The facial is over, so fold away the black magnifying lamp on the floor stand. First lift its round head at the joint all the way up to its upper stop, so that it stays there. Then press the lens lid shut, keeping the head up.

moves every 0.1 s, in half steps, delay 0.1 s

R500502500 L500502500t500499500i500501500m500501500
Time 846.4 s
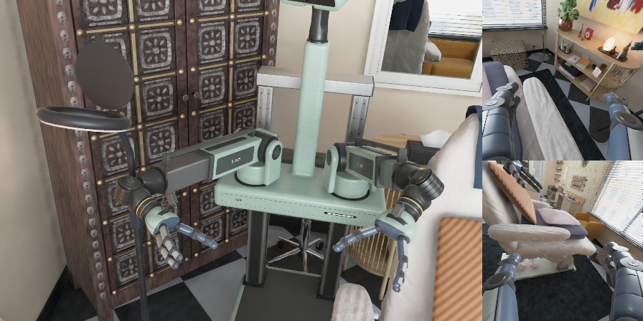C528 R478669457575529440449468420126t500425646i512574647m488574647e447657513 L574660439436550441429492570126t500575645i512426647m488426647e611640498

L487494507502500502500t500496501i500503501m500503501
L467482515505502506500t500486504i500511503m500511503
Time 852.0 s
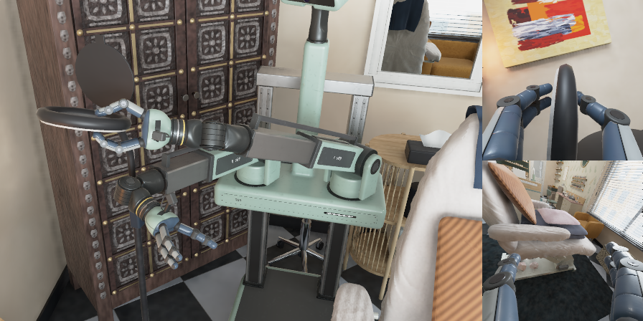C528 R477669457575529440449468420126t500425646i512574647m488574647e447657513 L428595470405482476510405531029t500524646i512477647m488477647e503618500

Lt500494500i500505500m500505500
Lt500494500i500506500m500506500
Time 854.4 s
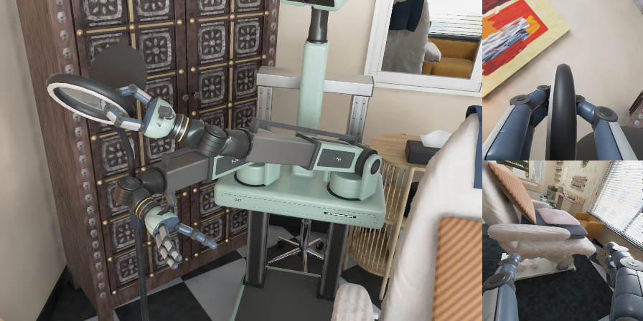C528 R477669457575529440449468420126t500425646i512574647m488574647e447657513 L431583478410457492525435572000t500508644i512491646m488494646e503621499

L510480523469500513500t500476486i500522489m500520489
L508482521473500511500
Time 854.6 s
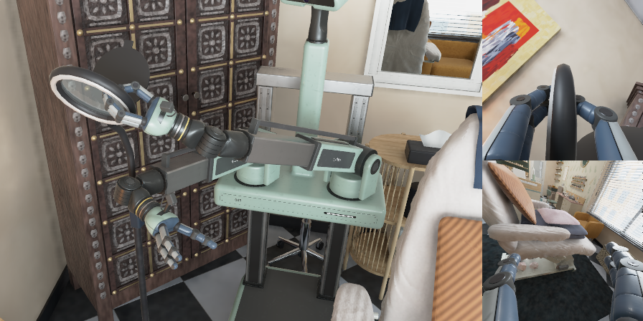C528 R477669457575529440449468420126t500425646i512574647m488574647e447657513 L432581481412453497527443578000t500508644i512491646m488494646e503621499

L508484517479500508500
L505486514484500506500
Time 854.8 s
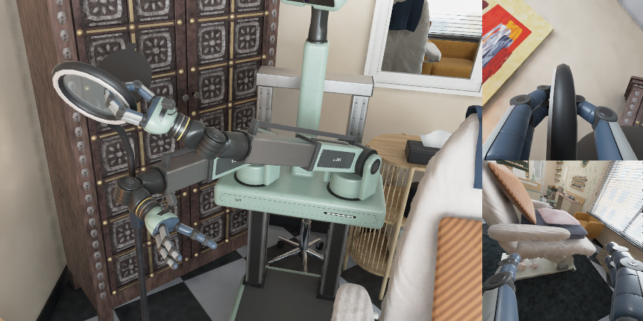C528 R477669456575529440449468420126t500425646i512574647m488574647e447657513 L432580482413450500529450582000t500508644i512491646m488494645e503622498

L505496508492500503500t500481490i500517492m500515493
L502502502502500500500t500494497i500506498m500506498
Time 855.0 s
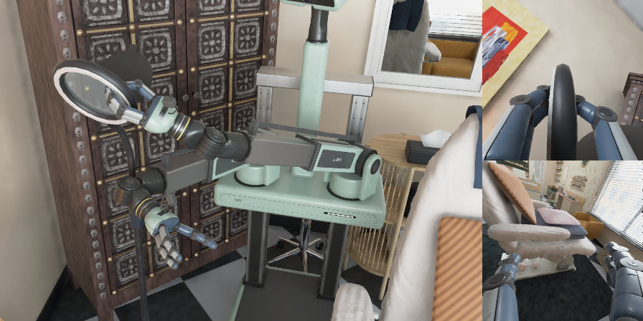C528 R477669456575529440449468420126t500425646i512574647m488574647e447657513 L432580483414450502529454584000t500508644i512491647m488493645e503622498

L502506498508500499500t500501500i500499500m500499500
L500508496t500504500i500498500m500497500
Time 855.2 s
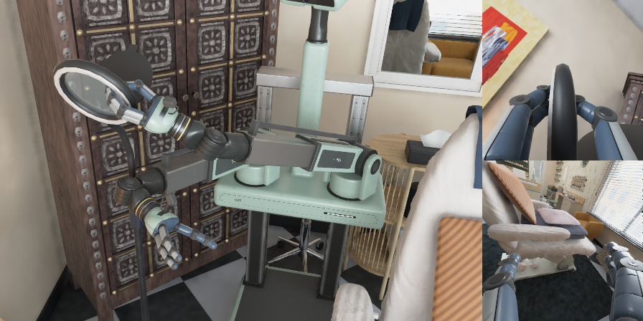C528 R477669456575529440449468420126t500425646i512574647m488574647e447657513 L433580483414450502529453583000t500509644i512490647m488493646e503622498

Lt500505500i500496500m500496500
Lt500518500i500483499m500482500
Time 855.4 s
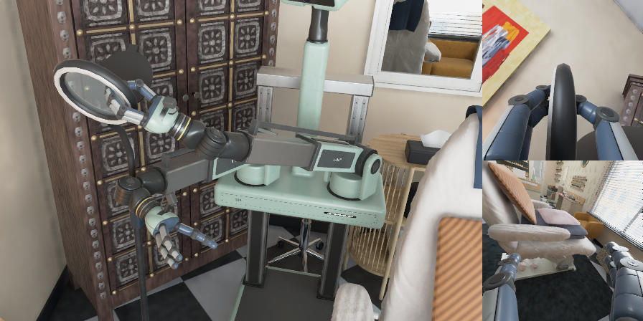C528 R477669457575529440449468420126t500425646i512574647m488574647e447657513 L433580483414450501529451582004t500511645i512488647m488491646e503622498

L500506498502500498500t500527500i500475499m500476501
Lt500520501i500481500
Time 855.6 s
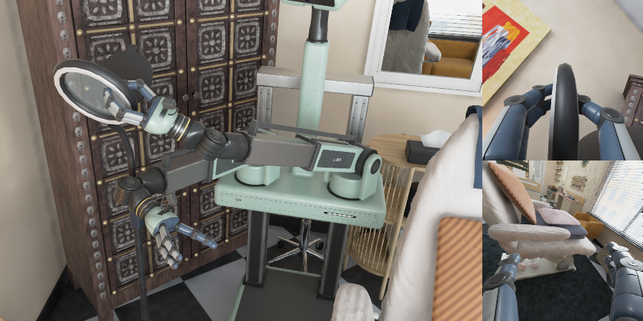C528 R477669457575529440449468420126t500425646i512574647m488574647e447657513 L432581483414450501529451582022t500520645i512480647m488482646e503622498

Lt500509500i500490500
L502502500
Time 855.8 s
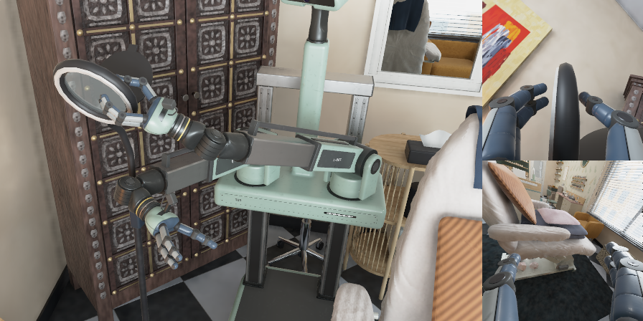C528 R477669457575529440449468420126t500425646i512574647m488574647e447657513 L432581483413450501529450582049t500535645i512467647m488469646e503622498

L506504499i500501500m500501500
L522514500t500494499i500505499m500505499
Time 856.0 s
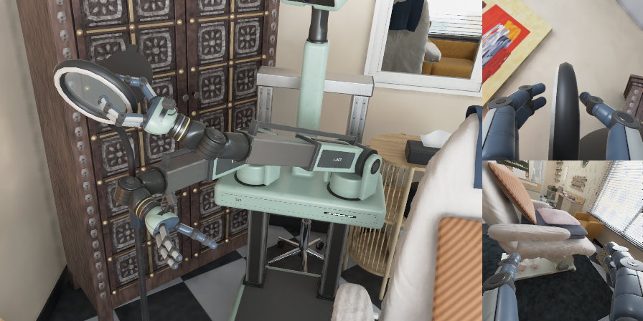C528 R477669457575529440449468420126t500425646i512574647m488574647e447657513 L432581483413451501529450582051t500534645i512466647m488467646e503622498

L544526499t500498500i500503500m500502500
L570540497t500492499i500506499m500506499
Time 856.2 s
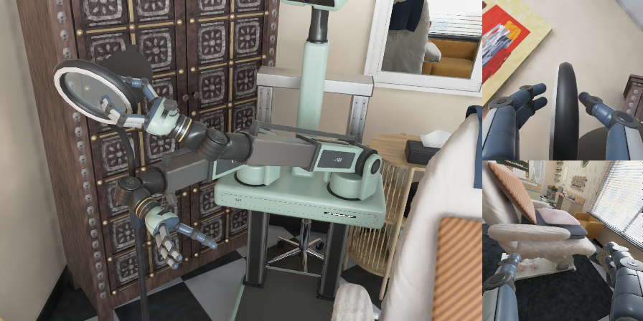C528 R477669457575529440449468420126t500425646i512574647m488574647e447657513 L434582483413451501529450582046t500532645i512469646m488470646e504623498

L584548497t500501501i500500501m500499501
L584548497
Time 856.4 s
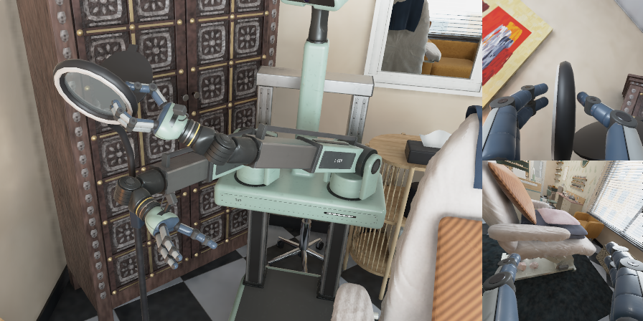C528 R477669457575529440449468420126t500425646i512574647m488574647e447657513 L440585482413450500529450582041t500529645i512471646m488472646e508625498

L570542499
L546526499i500499500
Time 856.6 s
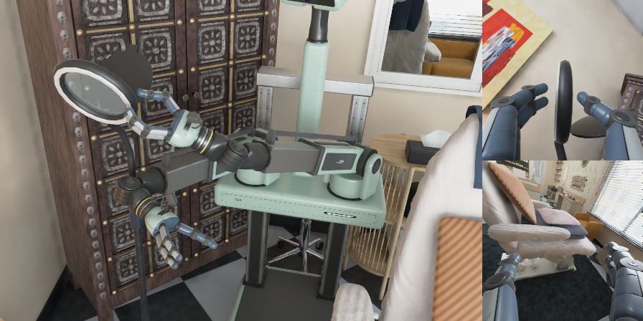C528 R478669457575529440449468420126t500425646i512574647m488574647e447657513 L447589482413451500529450582044t500531646i512470647m488470647e515629499

L522514500
hold
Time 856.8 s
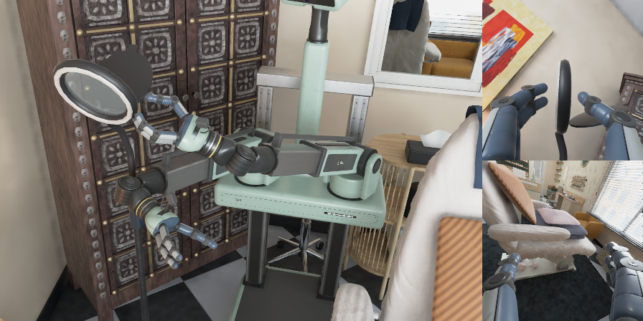C528 R478669457575529440449468420126t500425646i512574647m488574647e447657513 L450591482413451500529450582045t500532646i512469647m488470647e519631500

hold
hold
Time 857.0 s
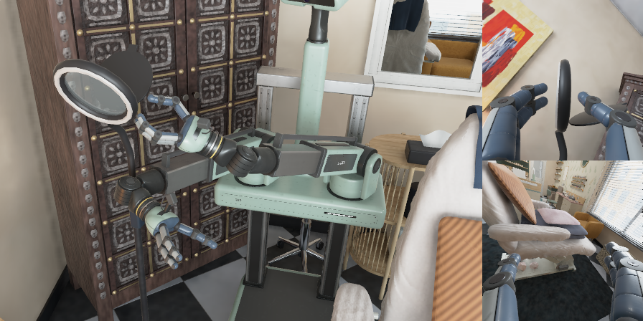C528 R477669457575529440449468420126t500425646i512574647m488574647e447657513 L451591482413451500529450582046t500532646i512469647m488469647e520632500

L510504523492496499500
L519504548485492495500
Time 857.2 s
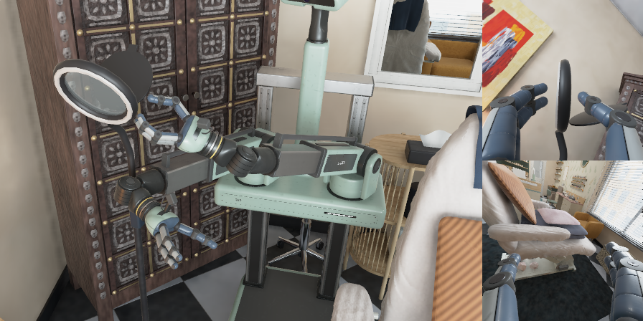C528 R478669457575529440449468420126t500425646i512574647m488574647e447657513 L451591482413451501529450582046t500532646i512469647m488469647e520632499

L527506584475488491500
L531508605469486487500
